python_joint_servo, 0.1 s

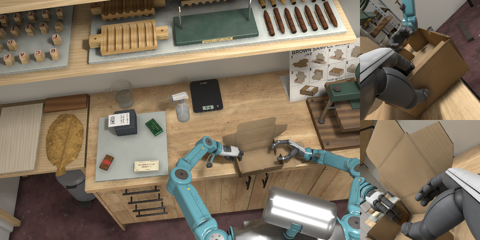R joints 74 37 -121 62 44 58 115, 516 -121 82, -26 96 -10, 96 28 11, 45, tips 17 17 124, 21 77 125, 5 77 125. L joints 87 28 -113 65 -24 46 89, 524 81 42, 0 -24 -97, 0 97 -24, 7, tips 15 -43 123, 21 -66 126, 4 -64 126. Torso joints 383. Base. Camera -240 290 1676, 54 2 -84, -8 -99 -8
right.servo_j([1.294, 0.642, -2.114, 1.075, 0.768, 1.007, 2.008])
right.gripper.move(0.045)
right.move_thumb(0.017, 0.017, 0.124)
right.move_index(0.021, 0.077, 0.125)
right.move_middle(0.005, 0.077, 0.125)
left.servo_j([1.522, 0.480, -1.978, 1.127, -0.414, 0.796, 1.557])
left.gripper.move(0.007)
left.move_thumb(0.015, -0.043, 0.123)
left.move_index(0.021, -0.066, 0.126)
left.move_middle(0.004, -0.064, 0.126)
torso.move(0.383)
base.move(0.000, 0.000, 0.000)

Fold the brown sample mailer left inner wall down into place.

right.servo_j([1.279, 0.642, -2.106, 1.077, 0.779, 0.992, 1.997])
right.gripper.move(0.037)
right.move_thumb(0.015, 0.025, 0.123)
right.move_index(0.021, 0.072, 0.124)
right.move_middle(0.004, 0.074, 0.125)
left.servo_j([1.518, 0.469, -1.978, 1.116, -0.414, 0.796, 1.558])
left.gripper.move(0.009)
left.move_thumb(0.015, -0.042, 0.122)
left.move_middle(0.003, -0.065, 0.126)
